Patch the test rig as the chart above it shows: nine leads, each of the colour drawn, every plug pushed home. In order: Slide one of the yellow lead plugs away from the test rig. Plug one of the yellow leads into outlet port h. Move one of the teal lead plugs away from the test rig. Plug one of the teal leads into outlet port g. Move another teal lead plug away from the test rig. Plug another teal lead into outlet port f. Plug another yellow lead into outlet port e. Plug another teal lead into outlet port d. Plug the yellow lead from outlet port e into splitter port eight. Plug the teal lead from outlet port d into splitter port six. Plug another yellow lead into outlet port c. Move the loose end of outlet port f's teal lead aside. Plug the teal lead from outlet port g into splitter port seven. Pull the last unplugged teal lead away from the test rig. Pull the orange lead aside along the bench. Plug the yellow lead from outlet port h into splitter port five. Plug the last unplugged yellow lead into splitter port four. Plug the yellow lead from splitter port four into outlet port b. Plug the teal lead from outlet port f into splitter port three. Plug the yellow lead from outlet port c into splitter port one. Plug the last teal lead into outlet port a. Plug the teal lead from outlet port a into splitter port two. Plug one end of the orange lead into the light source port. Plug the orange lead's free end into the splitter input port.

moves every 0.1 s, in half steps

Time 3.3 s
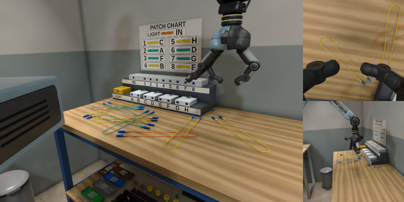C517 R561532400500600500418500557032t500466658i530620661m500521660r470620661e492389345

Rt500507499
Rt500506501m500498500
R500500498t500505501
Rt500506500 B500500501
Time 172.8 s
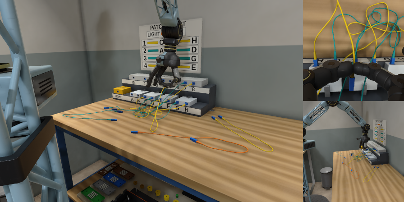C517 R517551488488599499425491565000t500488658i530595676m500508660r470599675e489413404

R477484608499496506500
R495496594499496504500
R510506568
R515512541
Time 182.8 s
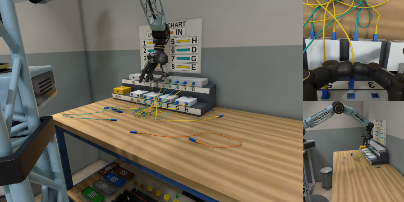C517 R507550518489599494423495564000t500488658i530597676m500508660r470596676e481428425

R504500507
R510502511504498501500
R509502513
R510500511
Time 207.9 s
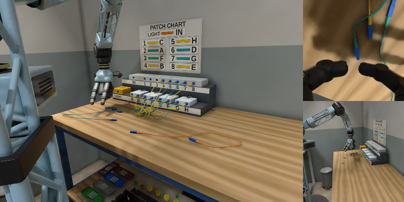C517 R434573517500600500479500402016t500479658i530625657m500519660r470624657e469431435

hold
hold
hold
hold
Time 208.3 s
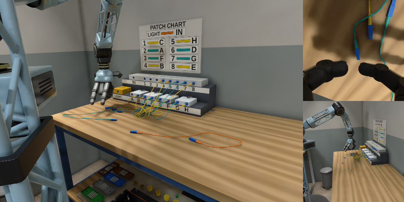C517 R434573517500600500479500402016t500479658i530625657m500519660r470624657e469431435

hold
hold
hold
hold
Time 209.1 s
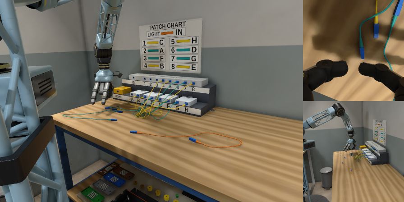C517 R433574522500600501483501402016t500479658i530625657m500519660r470624657e468434438

R472528606504476499500e473582551
R472530606504476499500e464584553
R476530589506480500500e465570543
R487532554506488500500e477550527
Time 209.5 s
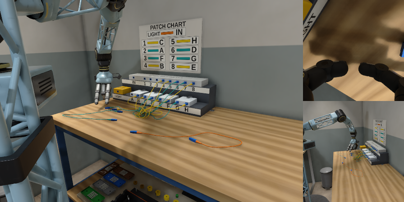C517 R427580542499600502498502400016t500479658i530625657m500519660r470624657e462451448

R494536523e488534516
R499530506502498499500e496520507
R498518500
R500506498
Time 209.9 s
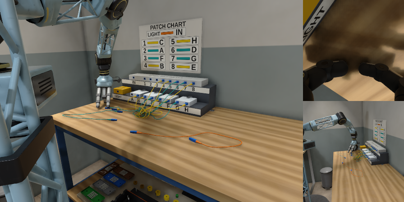C517 R426585545500600503501503400016t500479658i530626656m500519660r470624657e461457450

R501502494
R502500492i500498502
R500500492
R500502494
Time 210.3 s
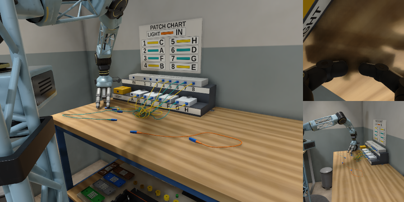C517 R426585544500600503501503400016t500479658i530626655m500519660r470624657e461456450

R500502494i500497502
R500504492
R500504492i500497502
R500504494
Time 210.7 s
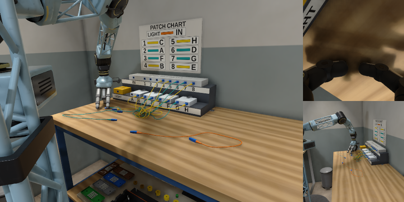C517 R427586542500600503501503400016t500479658i530625656m500519660r470624657e461455449

R499504496
Ri500499501
hold
Ri500499501
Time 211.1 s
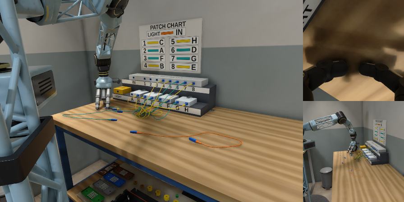C517 R426586542500600504501504400016t500479658i530625656m500519660r470624657e462455449

Ri500498502
hold
R500500498i500498503
R500502498i500496504
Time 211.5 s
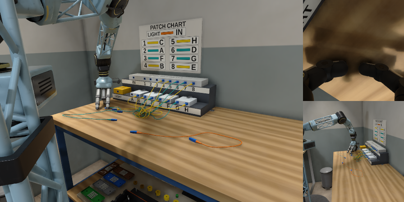C517 R426586542500600504501504400016t500479658i530625657m500519660r470624657e462455449

R501504496i500497503
hold
R499502498
R499502498
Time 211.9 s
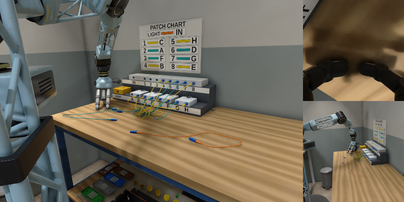C517 R426587541500600503501503400016t500479658i530624658m500519660r470624657e462455449

R499502496
R501500496
R501496494i500499501
R500492494
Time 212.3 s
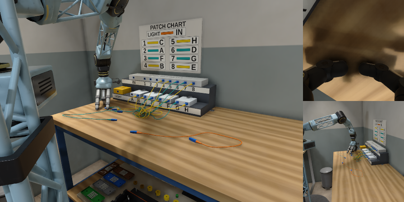C517 R426586540500600503501503400016t500479658i530623659m500519660r470624657e462454449

R500486494
R501478496i500501499
R503466495500502500500i500502498
R506458485500506500500
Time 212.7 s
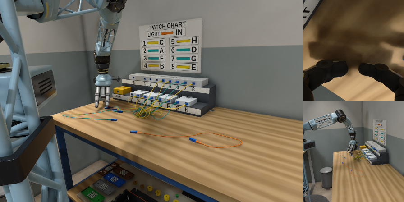C517 R427581539500600504500504400016t500479658i530624658m500519660r470624657e463450447

R514458458498516500500
R524464428496526501500
R531474409496532501500e532434452
R534482405494534500500
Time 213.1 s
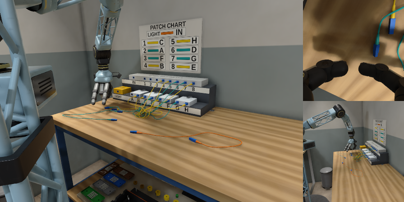C517 R432575524501600503482503402016t500479658i530625657m500519660r470624657e467437440

R527488424494528500500
R518490451496518501500
R510496476496510501500
hold
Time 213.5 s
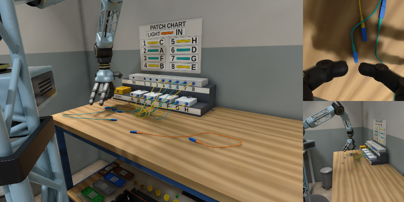C517 R435573515500600501470501405016t500479658i530625657m500519660r470624657e470429434

hold
hold
hold
hold
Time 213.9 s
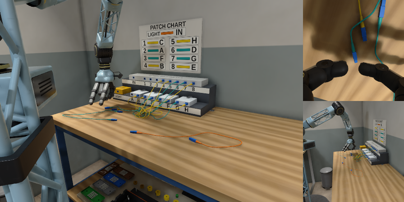C517 R435573515500600500470500405016t500479658i530625657m500519660r470624657e470430434

hold
hold
hold
hold
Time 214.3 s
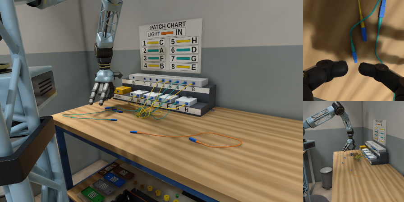C517 R435573515500600500470500405016t500479658i530625657m500519660r470624657e470430434

hold
hold
hold
hold
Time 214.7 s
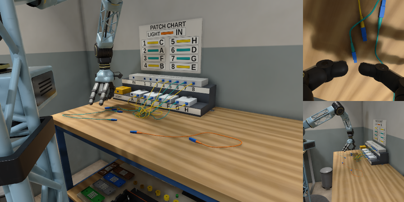C517 R435573515500600500470500405016t500479658i530625657m500519660r470624657e470430434

hold
hold
hold
hold
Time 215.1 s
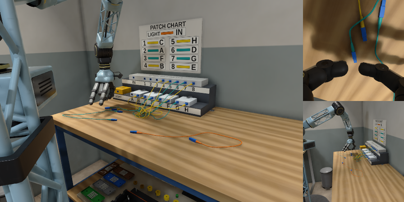C517 R435573515500600500470500405016t500479658i530625657m500519660r470624657e470430434

hold
R511516497498504501500
R524534496493510502500
R530550495493512502500
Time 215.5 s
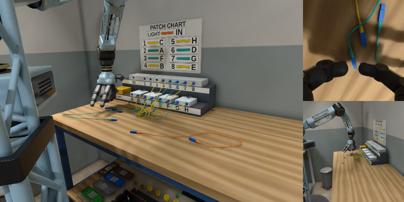C517 R438578514499600497466496406016t500479658i530625657m500519660r470624657e471433435

R526552496495510503500t500502500m500499500
R513544497498506501500t500505500m500496500
R504532499
R500518500500502500500t500504500m500496500
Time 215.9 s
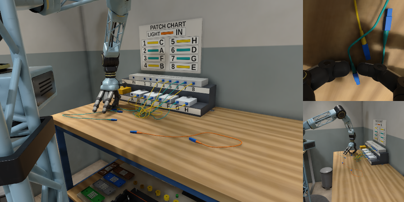C517 R441586514498600495462494408009t500483658i530625657m500515660r470624657e473440437

Rt500504500m500496500
R500498498500500500500m500496500
Rt500504500m500496500
R500500500t500504500m500496501
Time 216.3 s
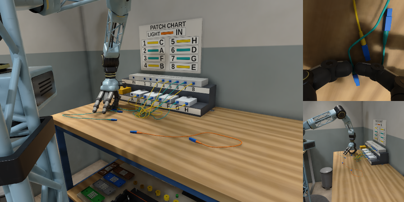C517 R441586514498600495462494408001t500486658i530625657m500511660r470624657e473440437

Rt500504500m500496501
Rt500504500m500496500
R500496500t500500499i500499501m500498498r500499501
R501484502500496500500t500501497i500495504m500495496r500496504
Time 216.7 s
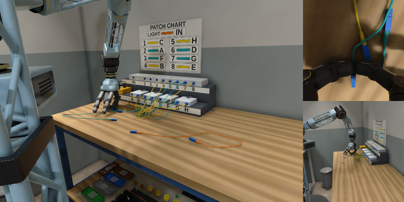C517 R441586514498600495462494408000t500488658i530624657m500509661r470624657e473440437

R505474505500490500500t500503497i500493506m500493495r500493506
R514476512500476500500i500493506r500493506
R521486515500464500500t500505498i500492506r500492506
R526496519498456500500i500492506r500492506
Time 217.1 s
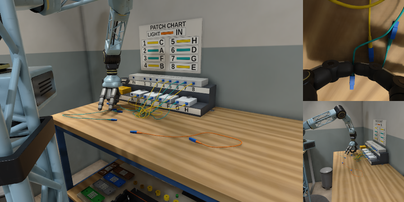C517 R444582516499600494481494402000t500488658i530615665m500509660r470616664e475440436

R526500521498454500500i500492506r500492506
R523502522500454500500i500492505r500492505
R524502520500456500500i500492505m500493496r500492505e518530500
R524508518500460500500i500492505r500492505
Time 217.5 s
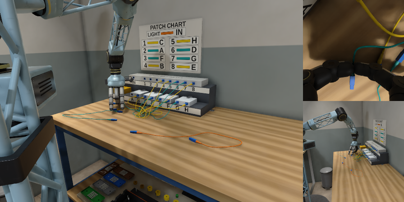C517 R449582520501600493513493401000t500488658i530606671m500509660r470606671e478446436

R521516515500464500500i500492504r500492505
R512522511500476500500
R503522505i500497501r500497502
R501516502502498499500t500501498i500506497m500497497r500502499
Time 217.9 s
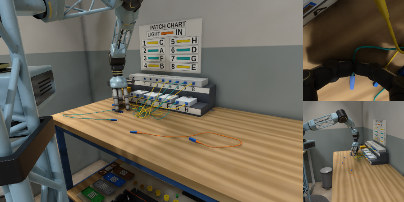C517 R451585522501600491527491404000t500488658i530599674m500509660r470605672e479451438

Rt500494500i500516490m500505499r500509494
Rt500489501i500516490m500511500r500517487
Rt500489502i500516489m500512501r500516487
Rt500493500i500513490m500508501r500512490
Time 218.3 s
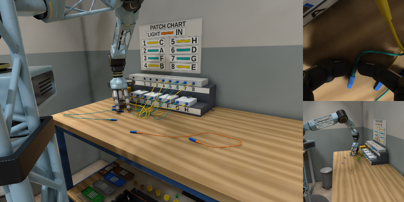C517 R451587522502600493527493404016t500479658i530618663m500519660r470621660e479452438

hold
hold
Ri500502498
hold
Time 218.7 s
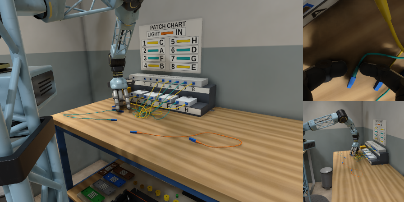C517 R451587522502600493527493404020t500477657i530624657m500521660r470624657e480451438

hold
hold
R500500494500508500500
R499500489502518500500t500502500m500498500
